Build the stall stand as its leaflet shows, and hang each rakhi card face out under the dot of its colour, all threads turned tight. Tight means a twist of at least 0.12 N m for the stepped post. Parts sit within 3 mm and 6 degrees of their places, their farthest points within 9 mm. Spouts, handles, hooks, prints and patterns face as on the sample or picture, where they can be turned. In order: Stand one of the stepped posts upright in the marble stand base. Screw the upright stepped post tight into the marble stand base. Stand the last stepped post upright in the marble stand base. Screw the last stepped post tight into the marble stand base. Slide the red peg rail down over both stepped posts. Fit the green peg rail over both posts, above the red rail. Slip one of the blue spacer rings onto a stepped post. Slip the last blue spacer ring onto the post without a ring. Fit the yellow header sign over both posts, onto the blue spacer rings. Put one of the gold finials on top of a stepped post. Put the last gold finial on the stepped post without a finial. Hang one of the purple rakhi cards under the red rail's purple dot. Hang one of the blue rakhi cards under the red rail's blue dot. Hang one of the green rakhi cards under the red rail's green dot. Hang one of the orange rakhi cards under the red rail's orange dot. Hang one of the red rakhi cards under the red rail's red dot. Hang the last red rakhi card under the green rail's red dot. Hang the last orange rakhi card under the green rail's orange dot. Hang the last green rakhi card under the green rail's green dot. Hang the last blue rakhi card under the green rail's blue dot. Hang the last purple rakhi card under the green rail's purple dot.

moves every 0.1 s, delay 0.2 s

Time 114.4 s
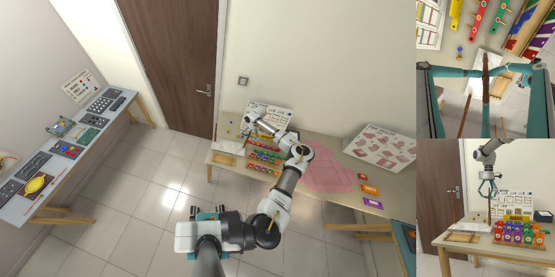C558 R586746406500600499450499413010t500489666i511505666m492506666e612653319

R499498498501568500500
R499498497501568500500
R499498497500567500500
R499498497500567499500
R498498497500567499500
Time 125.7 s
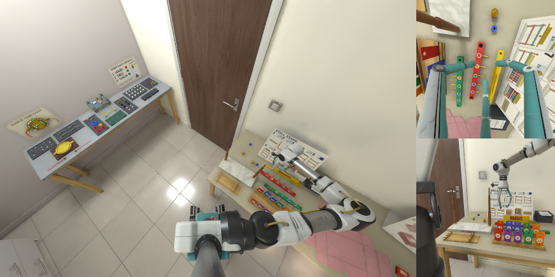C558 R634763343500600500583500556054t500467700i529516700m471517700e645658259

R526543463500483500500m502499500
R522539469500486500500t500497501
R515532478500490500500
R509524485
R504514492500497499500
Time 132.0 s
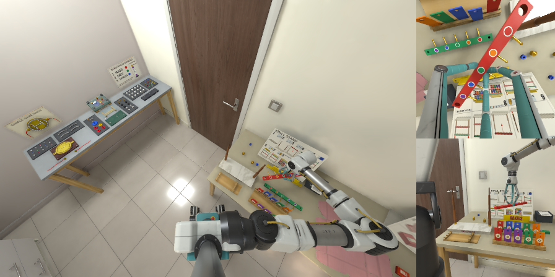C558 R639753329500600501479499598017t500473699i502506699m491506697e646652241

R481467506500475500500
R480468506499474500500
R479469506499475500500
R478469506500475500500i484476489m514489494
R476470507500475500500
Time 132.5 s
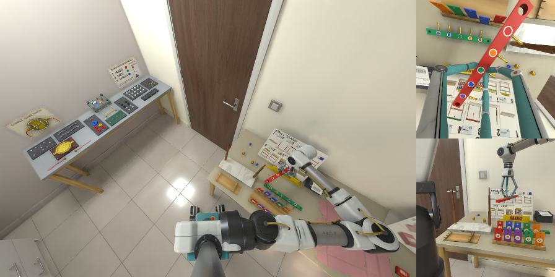C558 R632740332500600500445499584017t500472699i502505699m491505697e646651241

R476471507500475500500
R475472507500474500500
R475473508500474500500
R473474507500475500500i485476488m514490494
R473474508500475500500
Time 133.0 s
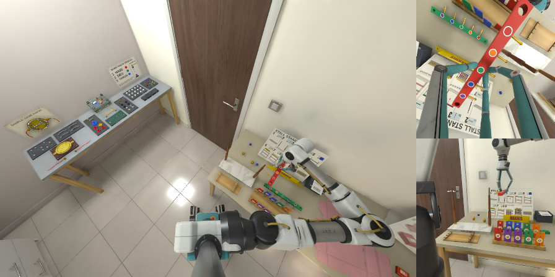C558 R623729335499600500419499559017t500472699i502505699m491505697e646652245

R472475508500475500500
R472476509500475500500
R470477509500474500500
R469479509500474500500
R469479509500474500500
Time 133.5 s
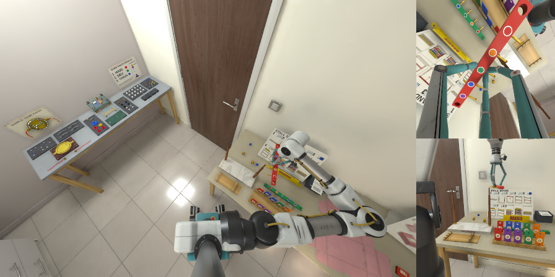C558 R612719339499600500403499526017t500472699i502505699m491505697e646653253

R469481509500475500500i486475488m512490494
R468482509500475500500
R468483509500475500500
R467484510500475500500
R466485510500475500500
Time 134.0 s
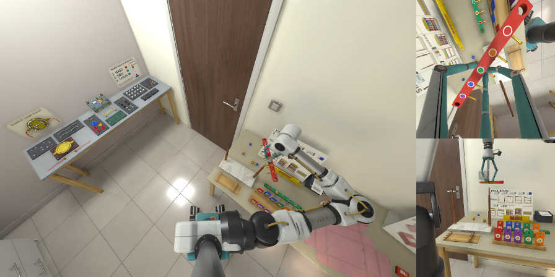C558 R599711343500600500401500489017t500472699i502505699m491505697e645654264

R466488510500475500500
R466490511501475500500
R465492511501475500500
R465494511500475500500
R464499510500474500500
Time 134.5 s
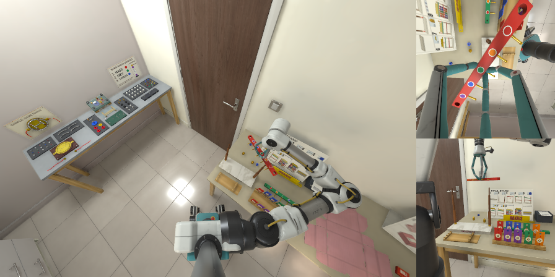C558 R586707348500600500411500455017t500472699i502505699m491505697e641656277

R465503510500475500500
R468510509500476500500
R473516508500479500500
R480520505500484500500i485476488m511490495e498485506
R488520503501489501500e502480498
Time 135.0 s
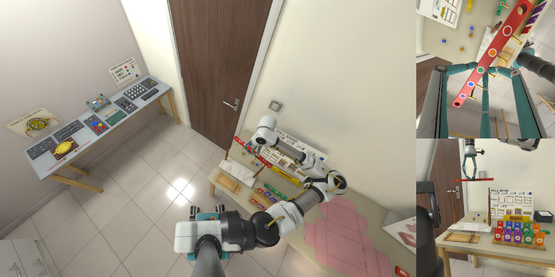C558 R573708352500600500433500426017t500472699i502505699m491505697e636658289

R494512500e504482494
hold
R499501499
R499499499500500500500
R499499499
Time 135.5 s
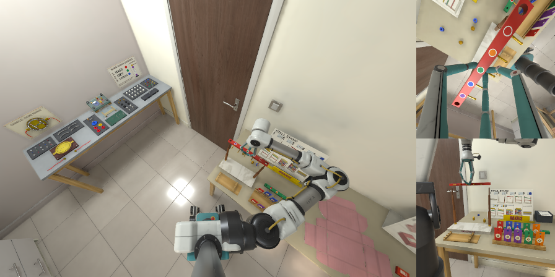C558 R569714354499600500443500418017t500472699i502505699m491505697e635653292

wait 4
R499499499
hold
hold
R500501497500498500500
R500504496500496501500
R500508495500495501500t501524493m510490495
R500511495500496501500
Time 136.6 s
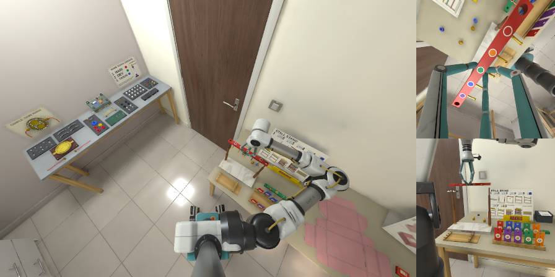C558 R569715353499600500443499418017t500472699i502505699m491505697e635654291

R500516496500497501500
R499520497
R499523498
R499524499
R499522499
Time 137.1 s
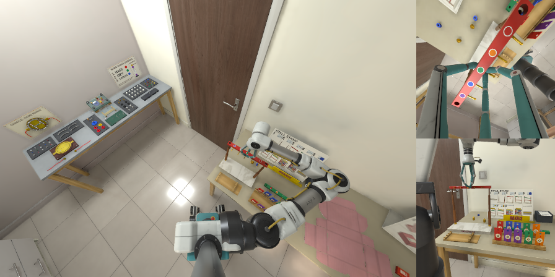C558 R569721352498600499447498415017t500472699i502505699m490504697e636655289

R499518499
R499511498
R499505498
hold
R498499499
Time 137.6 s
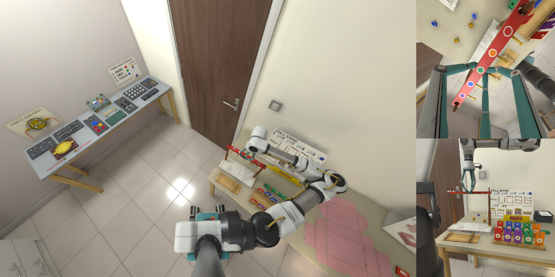C558 R569729352498600499448498415017t500472699i502505699m490504697e636659289

hold
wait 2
R499500499
R499502499499499500500
R498503499t501524493m509489495
R498504499
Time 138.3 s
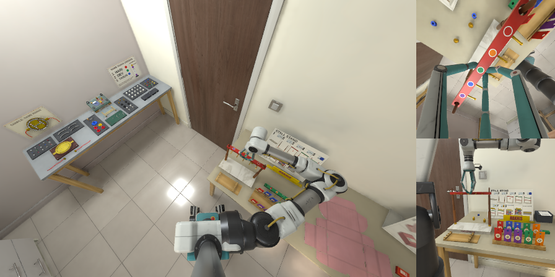C558 R569730352498600499448498415017t500472699i502505699m490504697e636659289

R499505499
R499506499
R499505499
hold
hold
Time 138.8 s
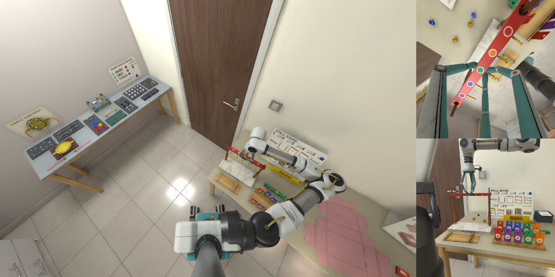C558 R569733352498600498448497414017t500471699i502504699m490504697e636660289

hold
hold
R499506499
R499514499t501524493i486477489
R499524498
R499530498501500500500
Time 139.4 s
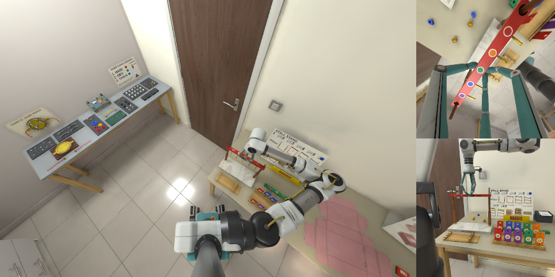C558 R569735352497600498448497414017t500471699i502504699m490504697e636660289

R499534498e500508498
R499535498
R499535499
R499535499
R499532499501500500500
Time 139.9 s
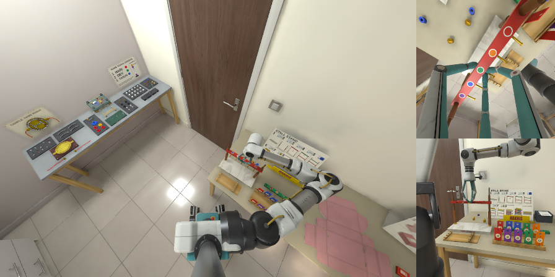C558 R569748352497600499448498414017t500471699i502504699m490504697e636663289

R499527498
R499520498
R499513499
R499507499
hold
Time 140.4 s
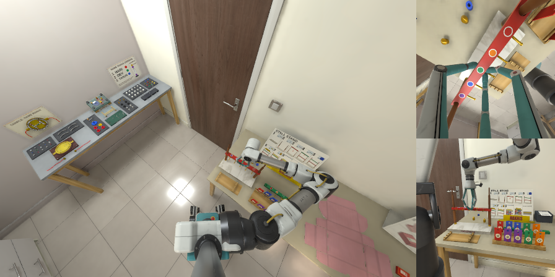C558 R569760352497600499448498414017t500471699i502504699m490504697e635668290

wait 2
Rt500512497i492490495m505495498
Rt500501500i500500501m500500501
Rt500499500i501500500m499500500
Rt500499500i502500500m499501500
Rt500498499i502500499m498501499
Rt500498500i503501500m498501500
Rt500492500i513505500m487508501
Ri519508500m486509502
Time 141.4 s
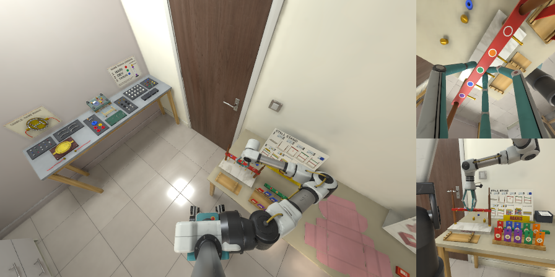C558 R569761352497600500448498414022t500468699i504506699m488505697e635669290

Rt500496500i519508500m490507501
Rt500502500i511505500m497503501
Rt500504500
Rt500505500
Rt500504500
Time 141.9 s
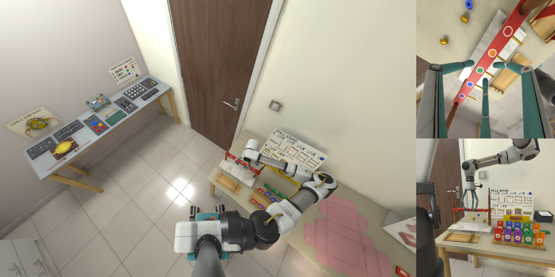C558 R569762352497600500448498414051t500462699i524515699m475514699e635669290

Rt500504500
Rt500504500
hold
R499497499t500500501i502501500m498501500
R499490499t500499500
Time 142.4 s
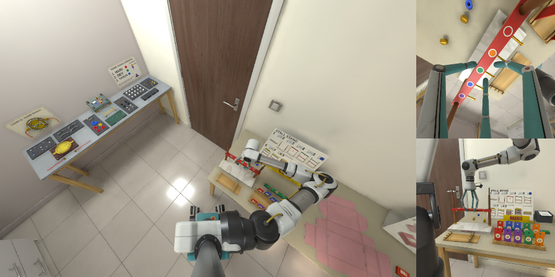C558 R569761352497600500448498414047t500469699i525515699m475514699e635669290

R499481499t500499500
R501475500m499501500
R506473502
R518478507
R533485512500501500500
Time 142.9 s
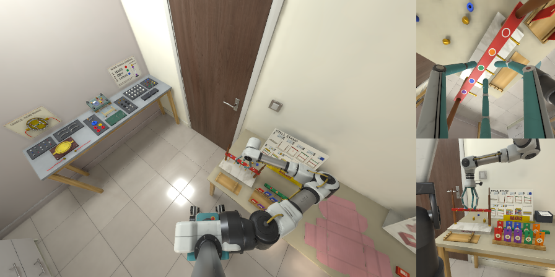C558 R570756352497600500448499414050t500469699i527516699m473515699e635667289

R548493516
R560498517500502499500
R566503513500502499500e510493478
R570506510500502499500e510492477
R570509503
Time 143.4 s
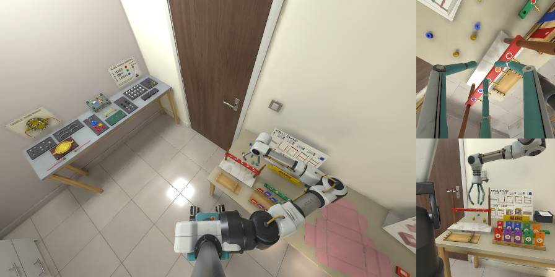C558 R587752358497600500447498415050t500469699i527516699m473516699e638664284

R570513497500502499500
R569515489
R567517481501502499500
R562519472501502499500
R557521464501502499500
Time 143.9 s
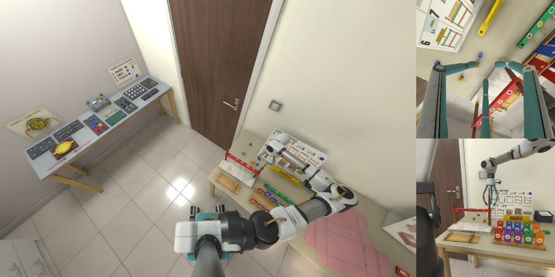C558 R616757358498600499445498417050t500468699i527516699m473516699e642662274

R551522456500502499500
R545522450500502499500
R538523443500502499500
R531523439500502499500
R524523436
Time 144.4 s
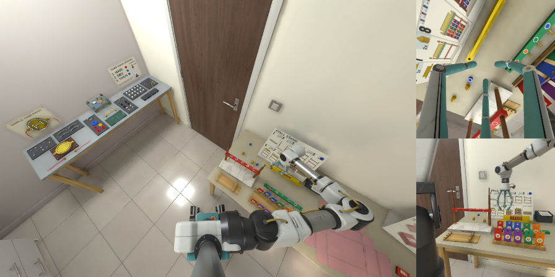C558 R638767342498600500443499418050t500468699i527516699m473516699e645659259

R518523434500502499500e501485459
R512523432e499484460
R508524432500502499500e498485463
R504523437500502500500e497486468
R500522445
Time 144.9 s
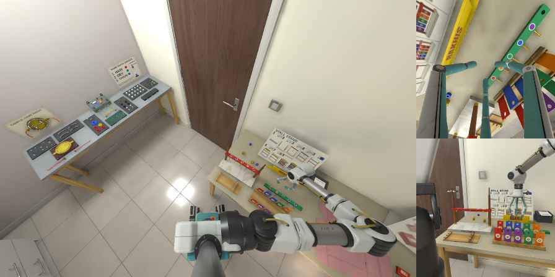C558 R648778313500600500440500420050t500469699i527516699m473516699e646651238

R498519458500501500500
R498516471
R497510485
hold
hold
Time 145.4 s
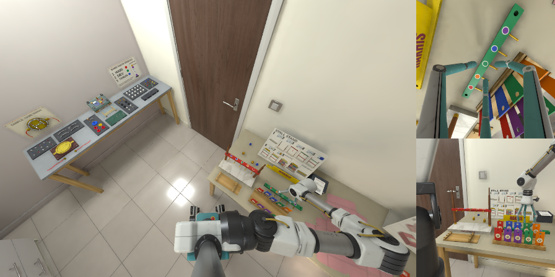C558 R648786298500600500439500421050t500469699i527516699m473516699e645648232

R499499499
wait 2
R499505499
R500510499
R500516499
R499517500
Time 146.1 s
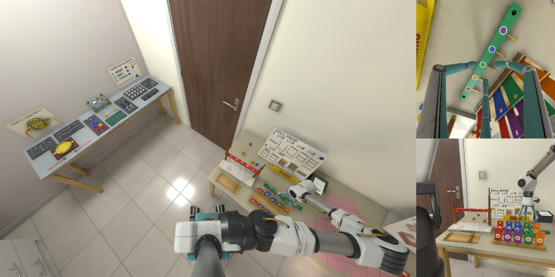C558 R648787297500600500439500421050t500468699i527516699m473516699e645648232

R499517500
R499514500
R499509499
hold
hold
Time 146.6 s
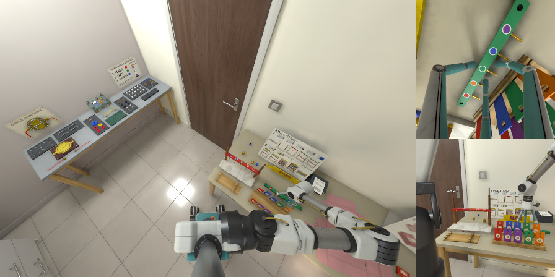C558 R648795297500600500439500421050t500468699i527516699m473516699e646650237

Rt500503500i498498500m502499500
Rt500505500i496497500m504498500
Rt500505500
Rt500505500i496498500m504498500
Rt500505500i496498500m504498500
Rt500499500i496498500m504497500
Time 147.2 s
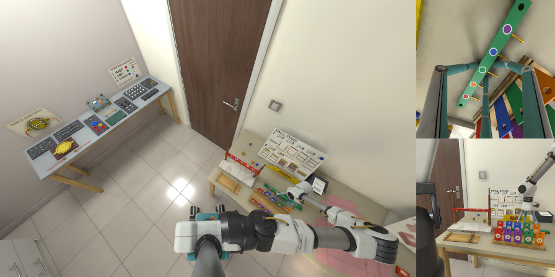C558 R649795297500600500439500421042t500473700i524514699m476514699e646651238

Rt500498500i496498500m504497500
Ri496497500m500499500
Ri496497500
Ri496497500m498501500
Ri496497500
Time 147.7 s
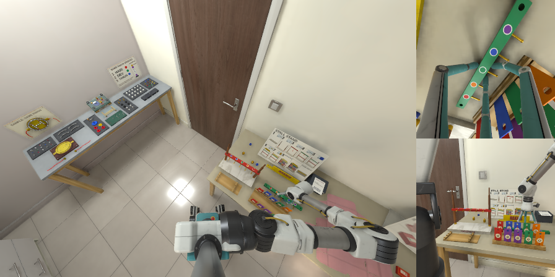C558 R648795297500600500439500421035t500473700i519511699m481511699e646651238

Rt500502500i499499500m502499500
Rt500509498i491494497m511494497
Rt500517495i482489492m520489493
Rt500521493i477485489m522487491
Ri484485492m514488494
Rt500523493i491484495m509487496
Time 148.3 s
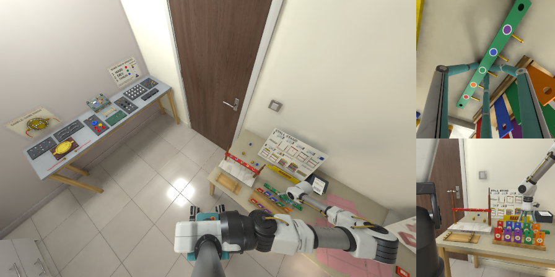C558 R648795297500600500439500421019t500476699i505509696m492509696e646651238

Rt500521494i492483495m508486496
Ri493482495m508485496
Ri493481494m507484495
hold
R498495500i494481494m506485495
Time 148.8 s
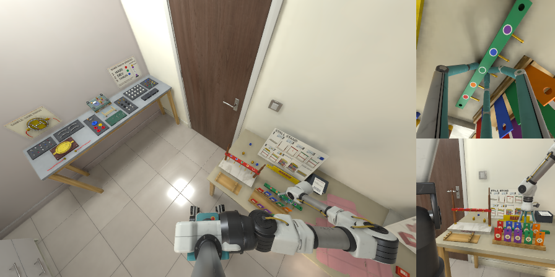C558 R648795297500600500439500421018t500475699i505508697m492508697e646651238

R499487501i495481495m505485496
R499479507
R500472517i496481495m504485496
R500468530
R499464543i497480495m503485496
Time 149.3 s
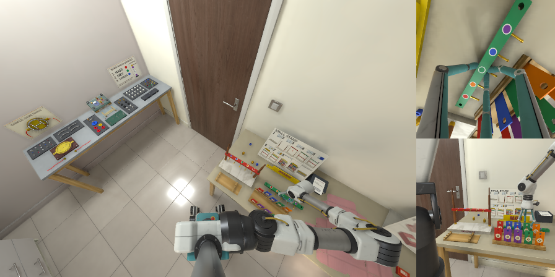C558 R649791298500600500439500421018t500474699i505507697m492507697e646650236

R497461552
R494459556500499500500t500524493i498481496m502484497
R491458557
R487457557
R483456555
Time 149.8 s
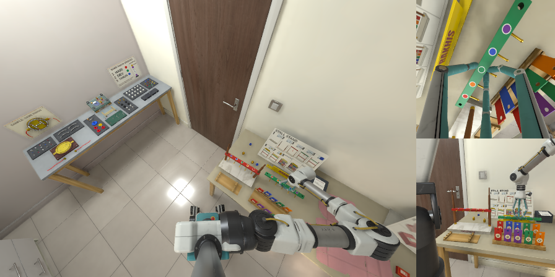C558 R648777317500600500439500421018t500474699i506507697m491507697e646651239

R480456554
R475456551500499500500
R472455548
R467454545
R463453541
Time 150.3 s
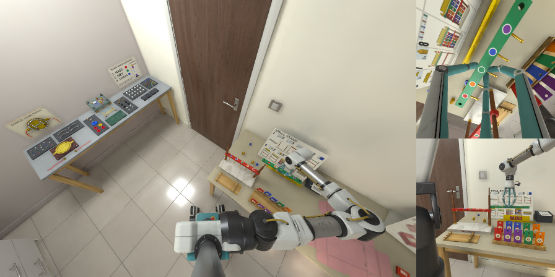C558 R641759340500600500440500420018t500474699i506506697m491506697e646655251

R458453536e495503534
R453454531500499500500e495499533
R449455526
R446456521
R443458515
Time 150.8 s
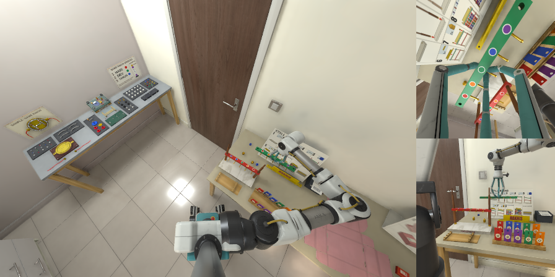C558 R624741356500600500441500420018t500474699i506506697m491506697e644658265

R441460510500499500500
R439462504
R437464499
R435467493500499500500
R434470488
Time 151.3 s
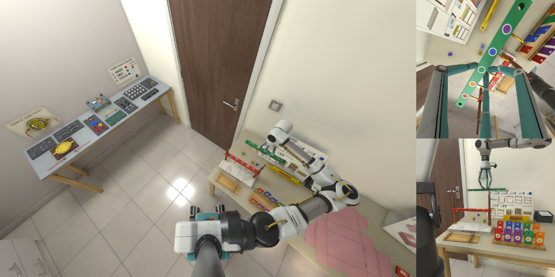C558 R601725361500600500442500419018t500473699i506506697m491506697e641657277

R437475485t500525492m501485497e491492522
R442480483
R453488484
R465495486
R478500490
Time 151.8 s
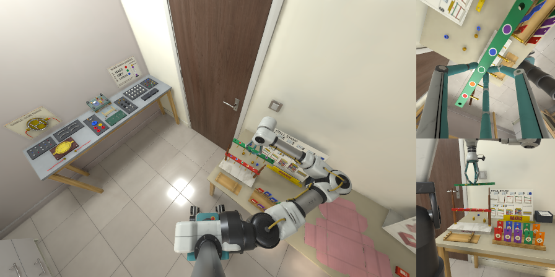C558 R574714356500600500442500418018t500473699i505506697m491506697e636654290

hold
hold
R498499498
hold
Ri499482496m502485496
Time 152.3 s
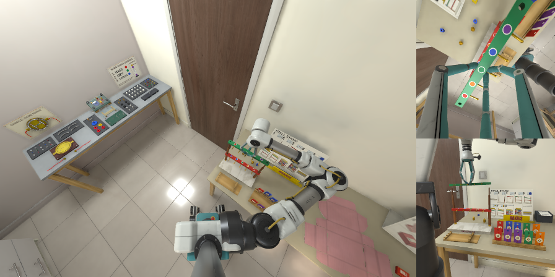C558 R569714354500600500442500418018t500473699i505506697m491506697e635654292

R499499499
R499502498502499500500
R499505496503498501500
R499507495503498501500
R499507496
R498507498502499500500
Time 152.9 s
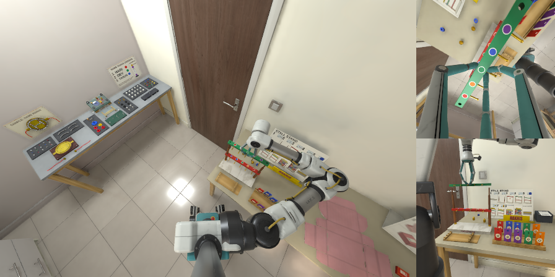C558 R569716353499600502443501418018t500473699i505506697m491506697e636655290

R498506499
R499507499
R499507498
hold
hold
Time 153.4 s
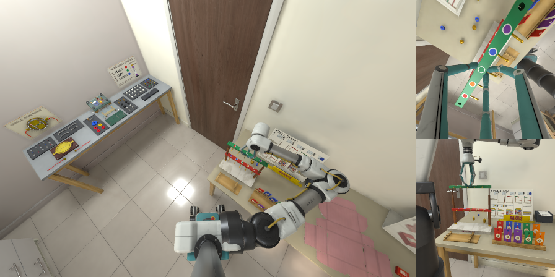C558 R569719353499600504444502417018t500473699i505506697m491506697e636656289

hold
hold
R499507499
R499516499
R499525499500501499500
R498527499
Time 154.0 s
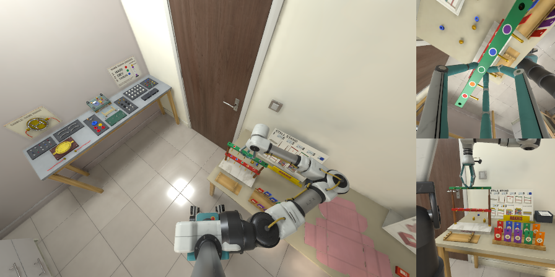C558 R569722353499600504444502417018t500473699i505506697m491506697e636657289

R498522499
R498516499
R499508499
hold
hold
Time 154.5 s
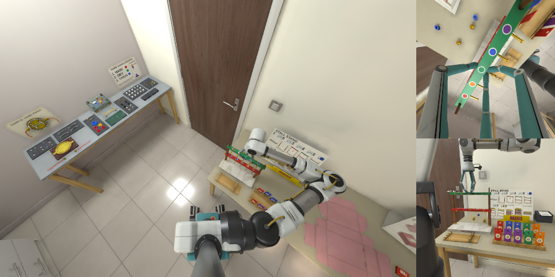C558 R569731353500600503443503418018t500473699i505506697m491506697e636660289

R499500499
hold
hold
R499499499
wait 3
Rt500516495i497493498m502493498
Rt500503500i500498500m500498500
Rt500499500i501500500m499500500
Rt500498500i502500500m498500500
Rt500498500i503501500m498501500
Rt500498500i503501500m497501500
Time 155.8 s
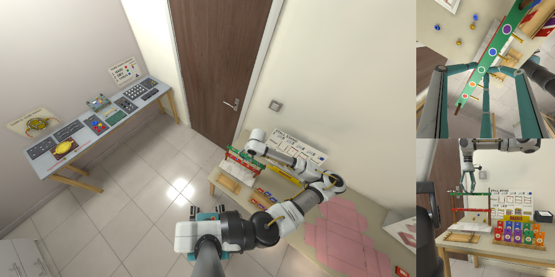C558 R569731353500600504443503418021t500471700i506507697m491507697e636660289

Rt500494500i512505501m488505501
Ri516506502m487506502
Rt500498500i514505502m489505502
Rt500502500i508503501
Rt500504500m498501500
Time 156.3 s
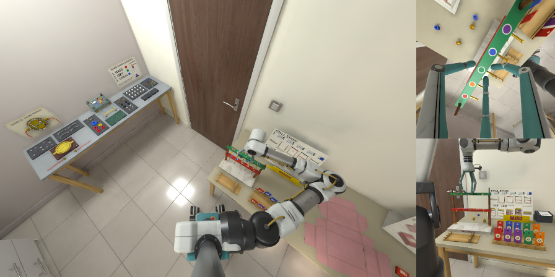C558 R569732353500600504443503418043t500465700i520513699m479513699e636661289

Rt500504500i502501500
Rt500503500i501500500m499501500
Ri501500500
hold
hold
R499491499
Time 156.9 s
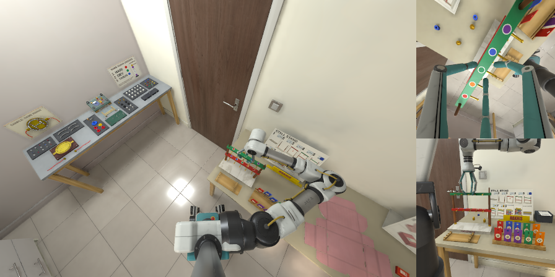C558 R569732353500600504443503418046t500470700i525515699m475515699e636660289

R499483499
R501474499500499500500
R505472500t500503500i498499500m502499500
R515479504499497500500t500505500i496497500m504498500
R527492508499496500500t500501500i500499500m500499500
R539509512499493501500t500505499i493496499m506496499
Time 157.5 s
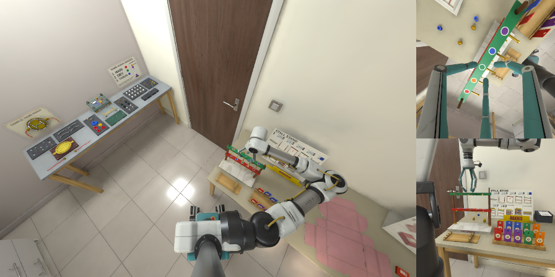C558 R570725353500600504444503417045t500471700i525515699m475515699e637659288

R547523514499491501500t500502500i498499500m501499500
R550534514499490501500t500507498i492496498m508496498
R549541514499490501500t500499501i501501501m499501501
R545547513499489501500
R542550512499489501500t500497501
